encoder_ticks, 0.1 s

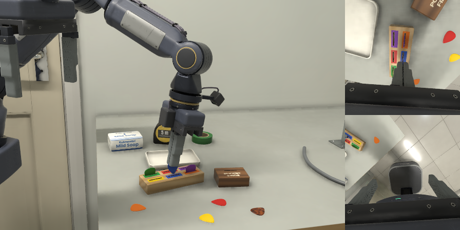R joints -39 33 -3 74 -14 86 39, 445 8 265, 0 0 -100, 0 -100 0, 110. L joints 2 48 -3 68 -11 71 51, 568 242 62, -11 -13 -99, 76 -65 0, 0. Torso joints 455. Camera 832 -399 378, -37 88 -29, 92 39 2
1600,2422,2015,2887,1884,3024,2495,110,2074,2589,2010,2818,1920,2851,2623,0,455

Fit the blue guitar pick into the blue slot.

1600,2422,2015,2887,1884,3024,2495,110,2078,2588,2012,2819,1924,2848,2619,0,455
